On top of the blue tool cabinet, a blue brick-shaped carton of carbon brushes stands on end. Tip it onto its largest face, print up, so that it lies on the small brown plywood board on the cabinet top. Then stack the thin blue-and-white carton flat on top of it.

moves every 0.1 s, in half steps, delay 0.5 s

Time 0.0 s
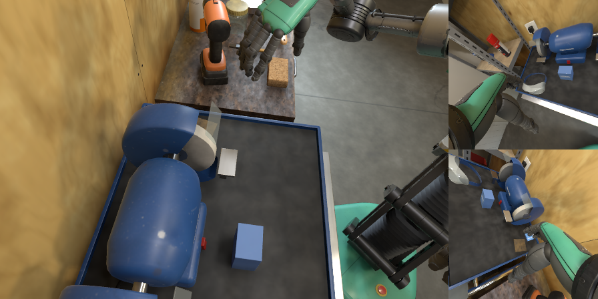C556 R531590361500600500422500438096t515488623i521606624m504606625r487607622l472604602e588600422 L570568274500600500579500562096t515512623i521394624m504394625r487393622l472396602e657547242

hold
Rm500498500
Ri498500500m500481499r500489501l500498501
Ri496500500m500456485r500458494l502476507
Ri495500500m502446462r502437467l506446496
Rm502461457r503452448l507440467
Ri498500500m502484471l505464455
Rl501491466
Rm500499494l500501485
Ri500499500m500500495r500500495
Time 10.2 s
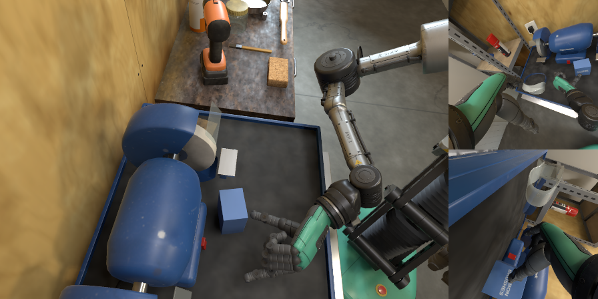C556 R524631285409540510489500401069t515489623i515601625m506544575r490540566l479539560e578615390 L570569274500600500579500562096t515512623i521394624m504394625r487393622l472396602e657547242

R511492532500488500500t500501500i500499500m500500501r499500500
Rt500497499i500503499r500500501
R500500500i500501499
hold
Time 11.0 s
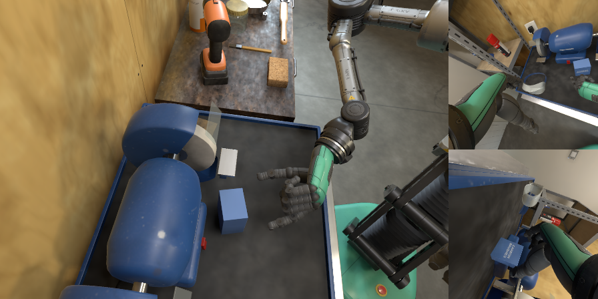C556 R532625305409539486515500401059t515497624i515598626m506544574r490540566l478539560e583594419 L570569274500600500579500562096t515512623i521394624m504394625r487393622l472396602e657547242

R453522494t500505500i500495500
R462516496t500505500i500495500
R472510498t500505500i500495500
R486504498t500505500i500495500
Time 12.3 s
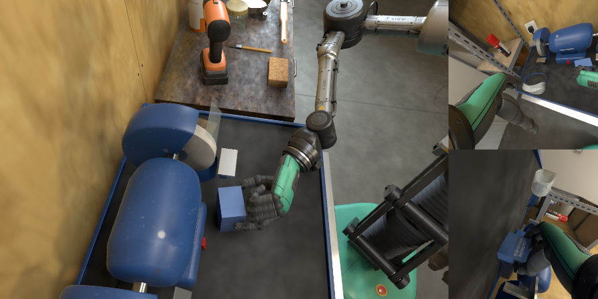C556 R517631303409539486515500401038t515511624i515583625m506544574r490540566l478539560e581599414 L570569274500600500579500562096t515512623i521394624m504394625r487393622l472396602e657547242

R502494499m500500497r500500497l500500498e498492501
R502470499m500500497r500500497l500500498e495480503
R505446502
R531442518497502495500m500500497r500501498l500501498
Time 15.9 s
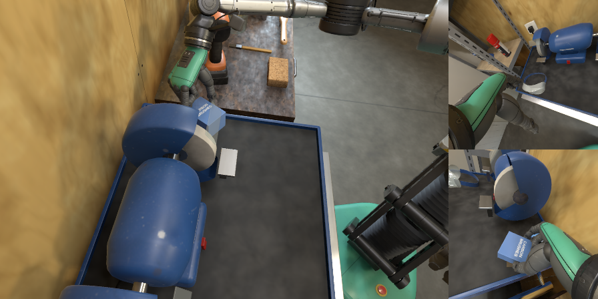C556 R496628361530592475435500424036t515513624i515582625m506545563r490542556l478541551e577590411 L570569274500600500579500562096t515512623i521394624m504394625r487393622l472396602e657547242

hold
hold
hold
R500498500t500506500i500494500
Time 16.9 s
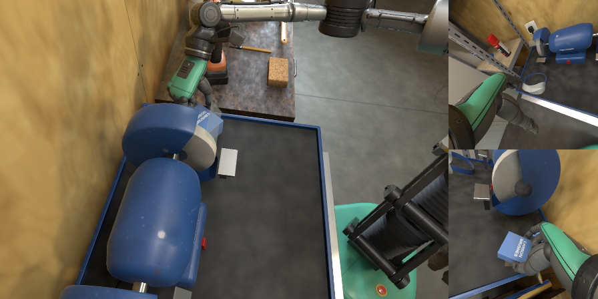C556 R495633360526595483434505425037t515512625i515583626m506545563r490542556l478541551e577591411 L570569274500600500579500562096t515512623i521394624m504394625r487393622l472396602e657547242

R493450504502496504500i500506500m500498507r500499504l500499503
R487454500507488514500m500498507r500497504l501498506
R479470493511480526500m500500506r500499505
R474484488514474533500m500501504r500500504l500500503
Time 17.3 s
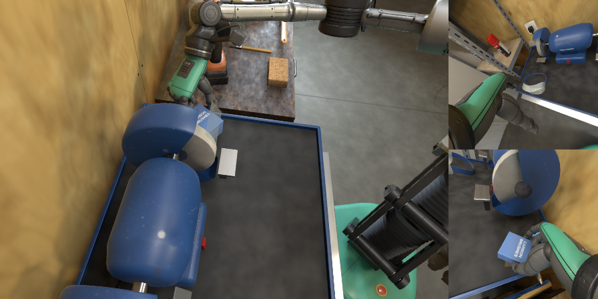C556 R495632360526595483434505425041t515509625i515585626m506545563r490542556l478541551e577591411 L570569274500600500579500562096t515512623i521394624m504394625r487393622l472396602e657547242

R470494488516472537500m500501503r500501503l500500502
R467502487517470539500r500500502l500500502
R466508485515470539500m500500501r500500502
R468514485515470539500
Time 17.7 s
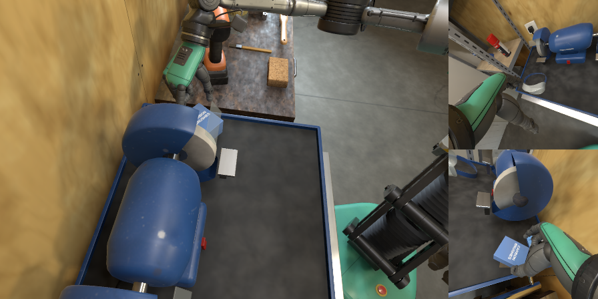C556 R491623360517598489441501420049t515502625i515591626m506543571r490540562l479540556e575589408 L570568274500600500579500562096t515512623i521394624m504394625r487393622l472396602e657547242

R467516487514470538500l500499501
R467520487513470536500e499504494
R469522486510472535500e500506496
R467524487510478529500
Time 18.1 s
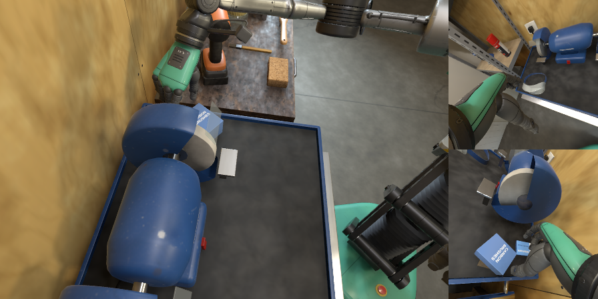C556 R482624357486599502463497407050t515502625i515591626m506543574r490540565l478540559e573589405 L570569274500600500579500562096t515512623i521394624m504394625r487393622l472396602e657547242

R469524486506482522500
R480518492503490512500
hold
R500498500501500502500
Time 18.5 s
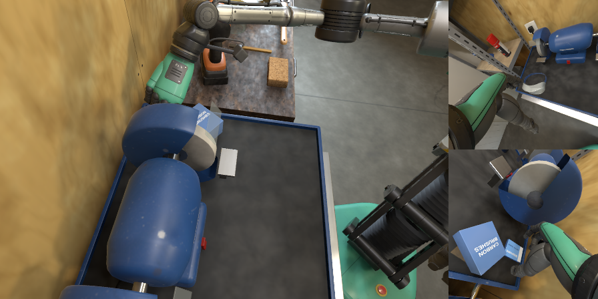C556 R474628354460592506484499401050t515502625i515591626m506543574r490540566l478539560e573591403 L570568274500600500579500562096t515512623i521394624m504394625r487393622l472396602e657547242

hold
R503502501t500501500i500498500
R498520501500498500500t500504500i500496500
R496538500i500496500
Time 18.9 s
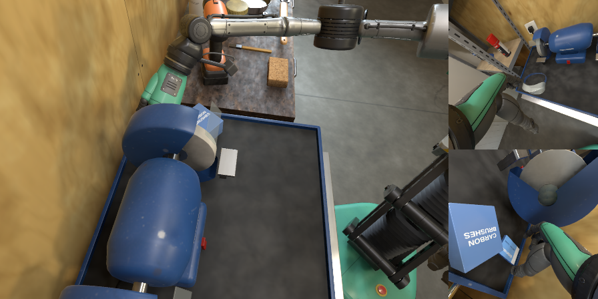C556 R470631352453588505491501400050t515502625i515591626m506543574r490540566l478539560e571593399 L570569274500600500579500562096t515512623i521394624m504394625r487393622l472396602e657547242

R495542498t501500500i500499500
R497536499t500505500i500495500m500500499r500500499l501501499
R500528500t500501500i500499500m500500501r500500501l501500500
R502520499t500502500i500498500m500500501r500500501
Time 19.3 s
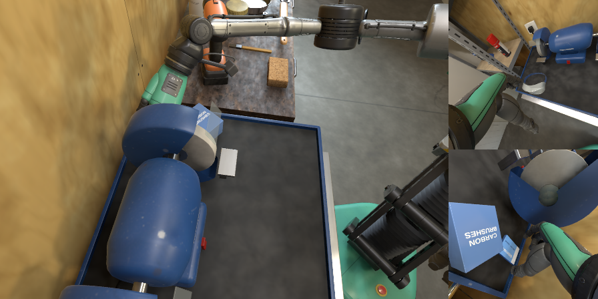C556 R470632353453588505491501400048t515504625i515589626m506543574r490540566l478539560e571593399 L570568274500600500579500562096t515512623i521394624m504394625r487393622l472396602e657547242

R500512500t500499500i500502500
hold
Rt502499500i501503500
hold
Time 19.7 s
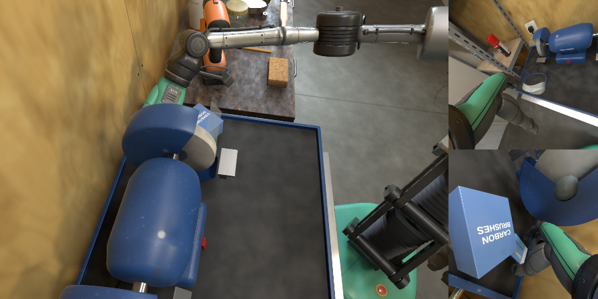C556 R469640352453588505491501400042t515507625i515585626m506543574r490540566l479539560e571596397 L570569274500600500579500562096t515512623i521394624m504394625r487393622l472396602e657547242

R500510500t502501500i501498500
R500506500t502504500i501495500
R500502500t501504500
R499500503i501495500
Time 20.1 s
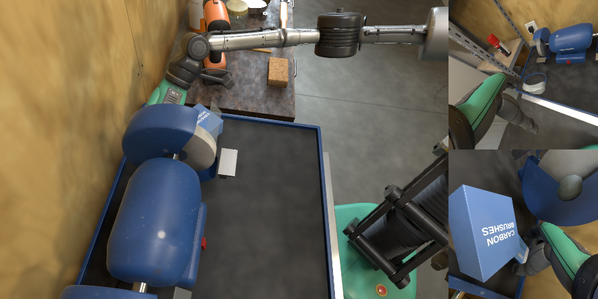C556 R470640352452588505491501400042t514507624i514585625m506543575r490540566l479539560e572596397 L571568274500600500579500562096t515512623i521394624m504394625r487393622l472396602e657547242

Rt501504500i501495500
Rt501504500i501495500
Rt501504500i501495500
Rt501504500i500495500
R500502500t500504500i500495500
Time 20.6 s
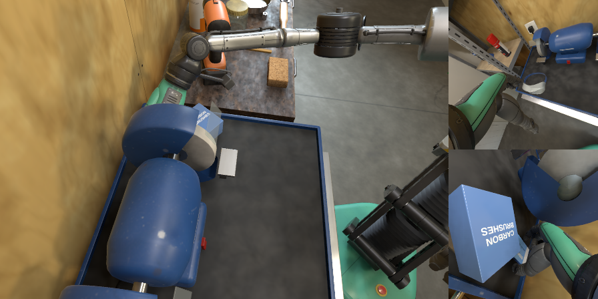C556 R469640352453588505491501400039t514509624i515582625m506543575r490540566l479539560e571596397 L570569274500600500579500562096t515512623i521394624m504394625r487393622l472396602e657547242

Rt500504500i500495500
Rt501500500i500499500
Rt501504500i501495500m500500499r500500499l500500499
R500502500t501509499i501490499m500500497r500500497l500500497
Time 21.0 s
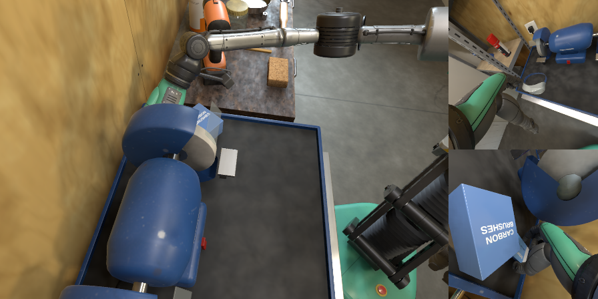C556 R469640353453588505491501400033t515513624i515579625m506543575r490540566l479539560e571596397 L570568274500600500579500562096t515512623i521394624m504394625r487393622l472396602e657547242

Rt501512499i501488498
Rm500500497r500500497l501500497
Rt502513499i502487498m500500497r500500497l501501497
Rm500500497r500500497
Rm500500497r500500497l500500498
Rt501512498m500500497r500500497l500500498
R500498500
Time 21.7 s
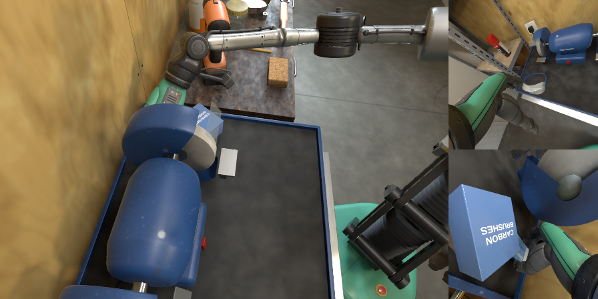C556 R470640352453588505491501400029t514515624i515575625m506543571r490540563l479539557e571596397 L570568274500600500579500562096t515512623i521394624m504394625r487393622l472396602e657547242

R502476499499500498500m500500497r500501498l500501498
R503448496497504495500
R511432490496516487500
R522430485497526479500m500501498r499501499l500501499
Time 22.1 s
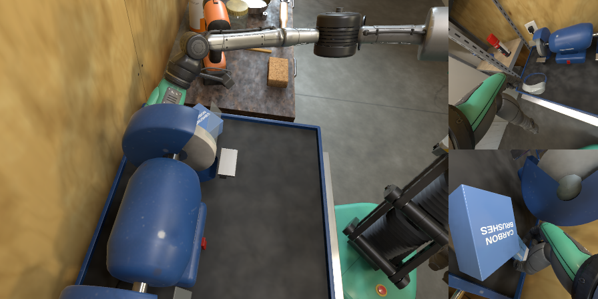C556 R470640352453588505491501400029t515516625i515575625m506544567r490540559l479539554e571596397 L570568274500600500579500562096t515512623i521394624m504394625r487393622l472396602e657547242

R538432490499536480500
R552436501503542487500
R562452517505546497500r500501499
R563470525508546507500
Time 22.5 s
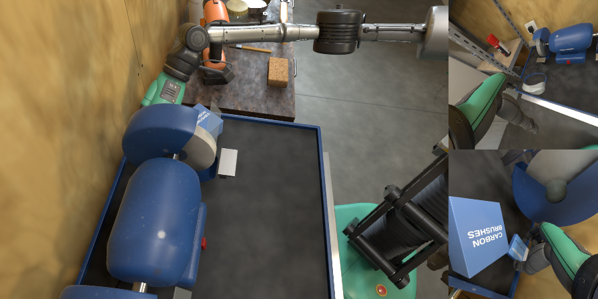C556 R471632352458590506486500401029t515516624i515575625m506544565r491541558l479540552e571593397 L570569274500600500579500562096t515512623i521394624m504394625r487393622l472396602e657547242

R562490521509542513500
R558506514506536517500
R553526508504524513500
R545538505503512505500
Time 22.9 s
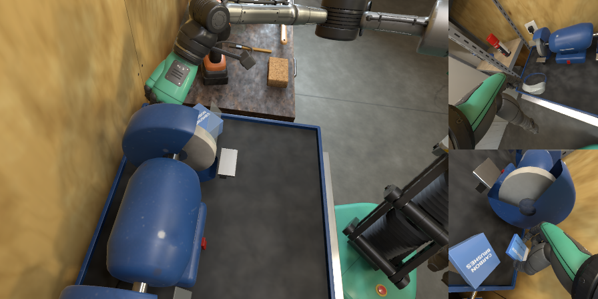C556 R481619352469593518458503409029t515516624i515575625m506545563r490542557l478541551e575588409 L570569274500600500579500562096t515512623i521394624m504394625r487393622l472396602e657547242

R526526503
R508510503500502500500
hold
hold
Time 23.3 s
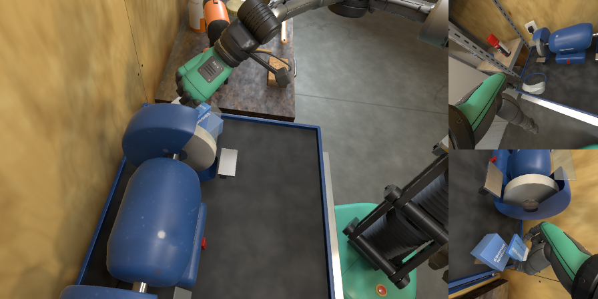C556 R494620357465588531436501423029t515516624i515575625m506545563r490542556l478541551e583581422 L570568274500600500579500562096t515512623i521394624m504394625r487393622l472396602e657547242

hold
hold
hold
R500496500
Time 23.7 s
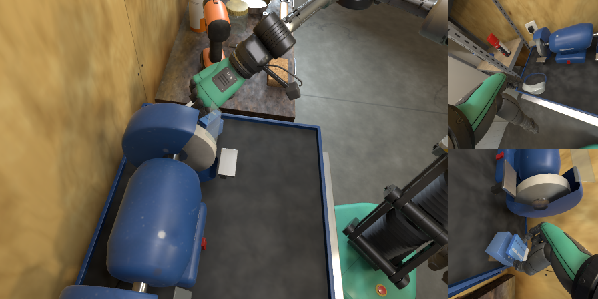C556 R497623357465588532434501425029t515516624i515575625m506545563r490542556l478541551e585580424 L570569274500600500579500562096t515512623i521394624m504394625r487393622l472396602e657547242

hold
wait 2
R501510497498500501500
R503520496497502499500
R502522499
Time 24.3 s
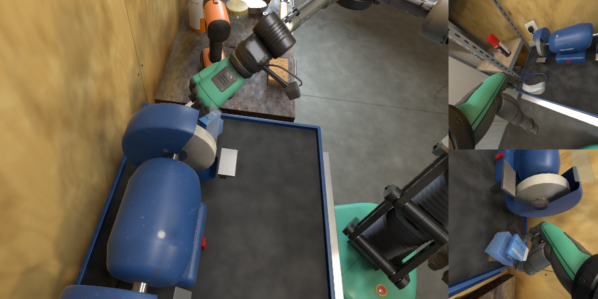C556 R497623357465588532434501425029t515516624i515575625m506545563r490542556l478541551e585580424 L570569274500600500579500562096t515512623i521394624m504394625r487393622l472396602e657547242

R500516500
R500508500t502512498i501488498
hold
hold
Rt501509499i501491499
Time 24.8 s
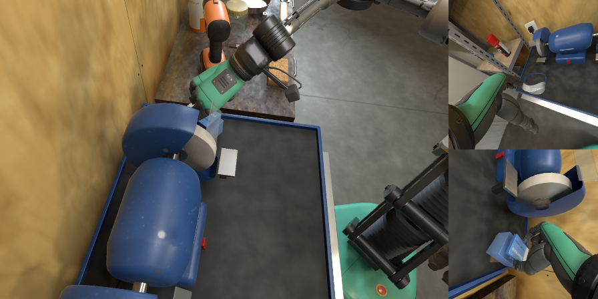C556 R497626357466589531434500425029t515516624i515575625m506545563r490542556l478541551e585580424 L570569274500600500579500562096t515512623i521394624m504394625r487393622l472396602e657547242

R501496502t500503500i500497500
Rt499499500i500501500
Ri500501500
R502496499t500498500i500501500
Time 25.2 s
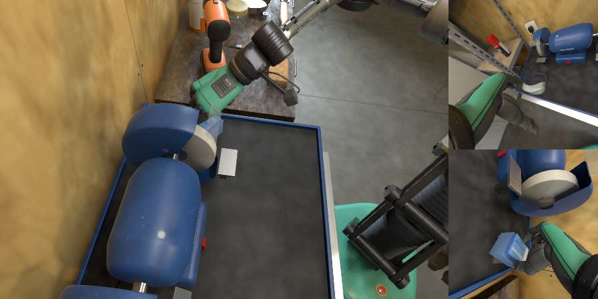C556 R497627357466589531434500425029t516516624i515575625m506545563r490542556l478541551e585580424 L570569274500600500579500562096t515512623i521394624m504394625r487393622l472396602e657547242

R502492499t500498500i500502500
R504472500t500495500i500506500m500500502r500499501l500499501
R512452501t500490500i500511500m500499506r500497503l501498503
R533440504500498500500t500486500i500515500m500500506r500499506l500498505
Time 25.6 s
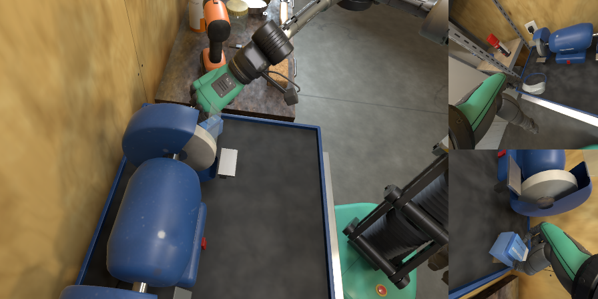C556 R497627357466589531434500425031t515514624i515577626m506545563r490542556l478541551e585580424 L570569274500600500579500562096t515512623i521394624m504394625r487393622l472396602e657547242

R557438508500496500500t500488500i500514500m500500506r500499505
R578440509500498500500m500500505l500500502
R587448509m500499504r500500502l501500502e549454536
R580460508500502500500r500500502
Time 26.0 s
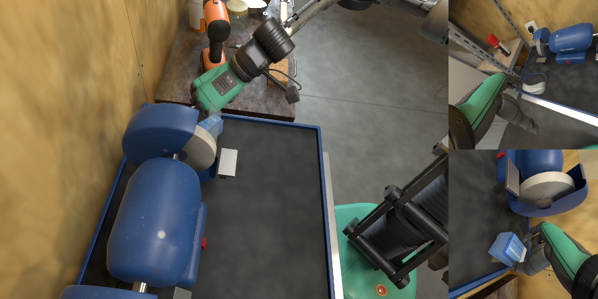C556 R498623357466589531433500425038t515510624i515581626m506544564r490542557l478541552e586579425 L570569274500600500579500562096t515512623i521394624m504394625r487393622l472396602e657547242

R564470508499504498500m500500501r500500502
R538484504r500500502l500500502
Rr500500502
R500502500
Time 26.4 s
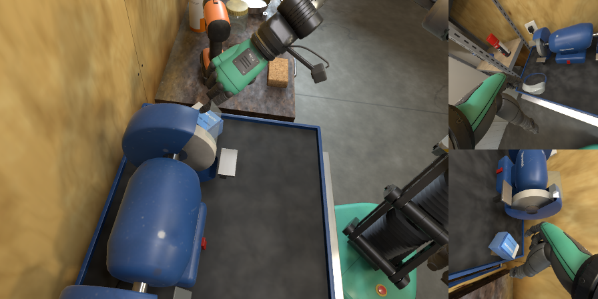C556 R511610359464588530435500424059t515497624i515598626m506544572r490540562l478539556e594569432 L570569274500600500579500562096t515512623i521394624m504394625r487393622l472396602e657547242

hold
hold
hold
hold
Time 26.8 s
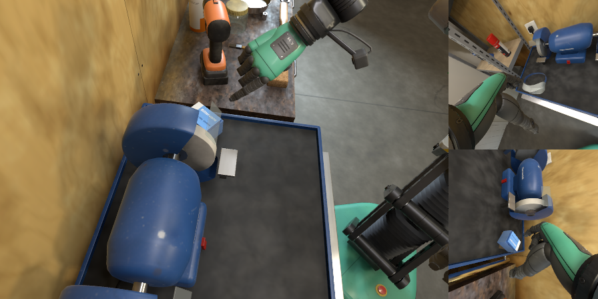C556 R522605360465589531434500425059t515496624i515598626m506543574r490540565l479539559e600565435 L571568274500600500579500562096t515512623i521394624m504394625r487393622l472396602e657547242

hold
hold
hold
hold
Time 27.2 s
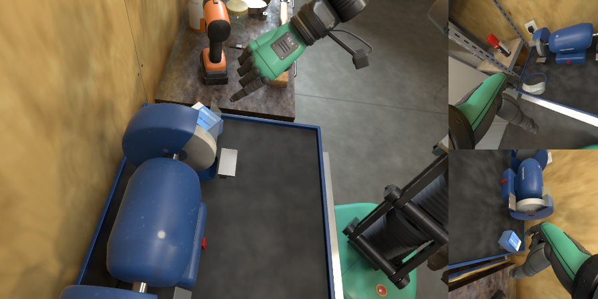C556 R522605360466589531433500425059t515496624i515598626m506543574r490540566l478539559e600565435 L570569274500600500579500562096t515512623i521394624m504394625r487393622l472396602e657547242

hold
hold
hold
hold
